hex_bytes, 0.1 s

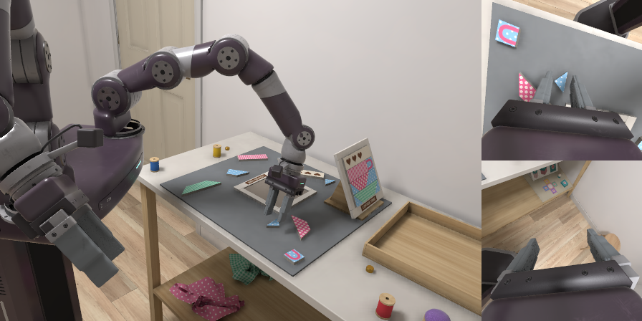R -156 336 384, 65 73 -20, 21 -42 -88, 94. L 122 582 872, -23 95 -24, -75 -1 66, 36. Base. Camera 1432, 2 44 90, 100 -5 0

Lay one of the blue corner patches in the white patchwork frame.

8008008008008008000007E67FA84180A8048059E8800800800
